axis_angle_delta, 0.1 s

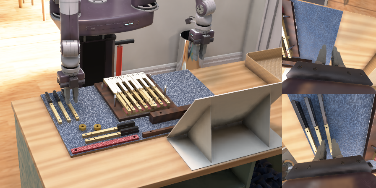R 411 -276 921, 0 0 -100, 0 100 0, 21. L 393 296 1008, 0 0 -100, 1 100 0, 21. Base. Camera 1899 -732 1919, -76 39 -53, 42 91 6

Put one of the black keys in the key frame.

right position: 0.0 0.0 -1.6
base: 0.0 0.0 0.0
